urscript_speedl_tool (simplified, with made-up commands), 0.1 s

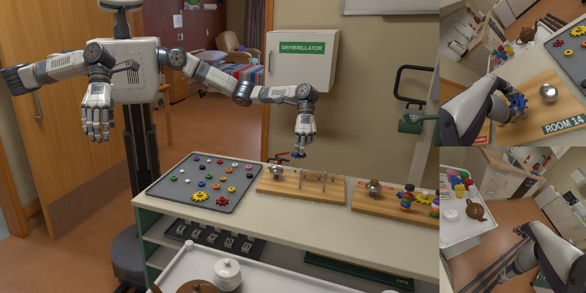R -332 310 875, 0 100 0, 12 0 -99, 96, tips 15 -12 123, 21 106 124, 4 106 125, -13 107 122, -28 104 102. L 295 493 1126, -1 100 0, 22 0 98, 15, tips 15 -32 124, 23 -62 125, 7 -62 125, -10 -43 56, -22 -42 51. Base. Camera 640, -1 39 92, 100 2 0

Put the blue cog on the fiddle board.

right: speedl(in_tool([0.000, 0.000, 0.000, 0.00, 0.00, 0.00]), a=5)
right: rq_move(0)
right: set_thumb([0.000, 0.000, 0.000])
right: set_index([0.000, 0.000, 0.000])
right: set_middle([0.000, 0.000, 0.000])
right: set_ring([0.000, 0.000, 0.000])
right: set_little([0.000, 0.000, 0.000])
left: speedl(in_tool([-0.077, 0.025, 0.147, 0.02, -0.02, -0.02]), a=5)
left: rq_move(254)
left: set_thumb([0.000, 0.000, 0.000])
left: set_index([0.000, 0.000, 0.000])
left: set_middle([0.000, 0.000, 0.000])
left: set_ring([0.000, 0.000, 0.000])
left: set_little([0.000, 0.000, 0.000])
set_base([0.000, 0.000, 0.00])
